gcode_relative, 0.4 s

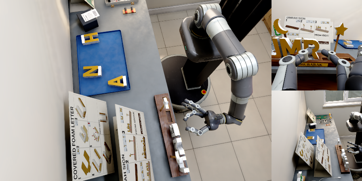R 241 526 106, 100 -1 3, -1 -100 0, 28, tips 0 -27 176, 30 124 157, 0 25 178, -30 123 158. Base. Camera 562 663 1125, -6 -35 -94, -99 15 0

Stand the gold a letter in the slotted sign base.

G91 G1 X-5.5 Y-4.5 Z34.2 A0.0 B1.0 C0.0 S48.1
M100 (thumb) 0.0 -8.4 0.0
M100 (middle) 0.0 8.6 0.0
M100 (ring) 0.0 0.5 -1.2
